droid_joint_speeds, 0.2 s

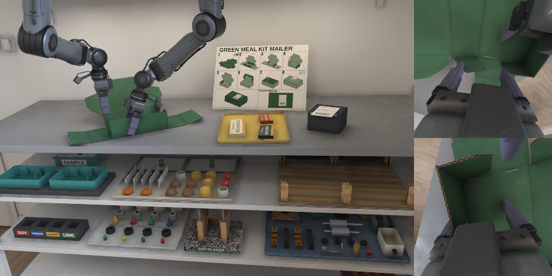R joints 2 3 -40 61 -30 -40 -25, 291 47 20, 1 41 -91, 100 -2 0, 89. L joints 6 13 -31 79 -45 -71 -17, 380 120 97, 4 0 -100, -100 2 -4, 84. Torso joints 783. Base. Camera -1205 274 534, 87 -33 -36, -37 -93 -6

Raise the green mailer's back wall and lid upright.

[0.00, 0.00, 0.00, 0.01, 0.00, 0.00, 0.00, 0.06, -0.19, 0.10, -0.08, 0.22, 0.05, 0.00, 0.07, 0.12, -0.001, 0.000, 0.000, 0.00]
